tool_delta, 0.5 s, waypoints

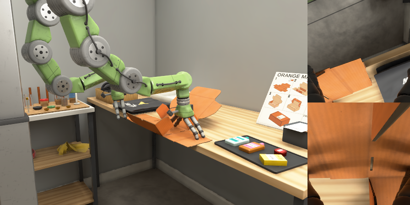R 146 394 1146, 8 99 6, -54 -1 84, 126, tips 18 -102 127, 18 102 129, -18 101 131, -18 -103 128. L -196 355 1415, 8 98 20, -22 -18 96, 126, tips 19 101 127, 18 -103 128, -18 -98 133, -18 101 130. Base. Camera 1211, 0 21 98, 100 1 0

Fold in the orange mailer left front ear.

R504499513500500499500t499506504i500492505m500503493r500500500 L437502507498504479500t500499501i500500500m500494491r500502499 B500500500
